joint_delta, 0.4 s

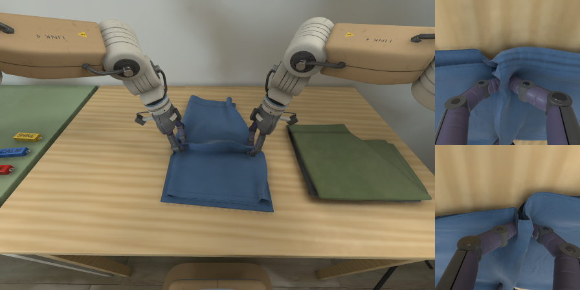R joints 107 12 -108 72 -66 23 -25, 479 -98 818, 0 25 -97, -100 0 0, 4, tips 0 5 142, 0 26 145. L joints 113 12 -120 77 -53 29 -19, 479 105 819, 0 -26 -97, 100 0 0, 1, tips 0 8 143, 0 -10 142. Torso joints 372. Base. Head 0 49. Camera 115 0 1238, 66 0 -75, 0 -100 0

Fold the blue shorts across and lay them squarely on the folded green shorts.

R522514517534488489517496t500525482i500457478 L525513514529489492511499t500474484i500535478 B500500500
